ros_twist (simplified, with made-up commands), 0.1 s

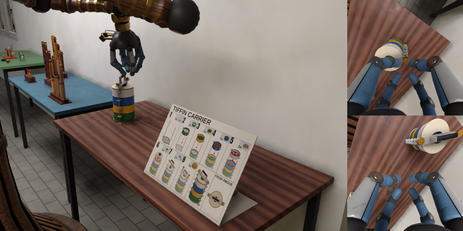R 556 -136 291, 19 2 -98, 87 -47 16, 34, tips 0 -27 179, 27 0 179, 0 26 178, -26 1 178. L 707 43 274, 0 0 -100, 47 88 0, 35, tips 0 27 179, 27 0 179, 0 -27 179, -27 0 179. Base. Camera -442 -1136 581, 75 57 -34, 60 -80 0

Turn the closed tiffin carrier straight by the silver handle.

right_twist: {linear: {x: -0.055, y: -0.163, z: 0.028}, angular: {x: 0.03, y: -0.24, z: 0.01}}
right_gripper: {position: 0.034}
right_thumb: {thumb_x: 0.000, thumb_y: 0.000, thumb_z: 0.000}
right_index: {index_x: 0.000, index_y: 0.000, index_z: 0.000}
right_middle: {middle_x: 0.000, middle_y: 0.000, middle_z: 0.000}
right_ring: {ring_x: 0.000, ring_y: 0.000, ring_z: 0.000}
left_twist: {linear: {x: 0.000, y: 0.000, z: 0.000}, angular: {x: 0.00, y: 0.00, z: 0.00}}
left_gripper: {position: 0.034}
left_thumb: {thumb_x: 0.000, thumb_y: 0.000, thumb_z: 0.000}
left_index: {index_x: 0.000, index_y: 0.000, index_z: 0.000}
left_middle: {middle_x: 0.000, middle_y: 0.000, middle_z: 0.000}
left_ring: {ring_x: 0.000, ring_y: 0.000, ring_z: 0.000}
cmd_vel: {linear: {x: 0.000, y: 0.000}, angular: {z: 0.00}}
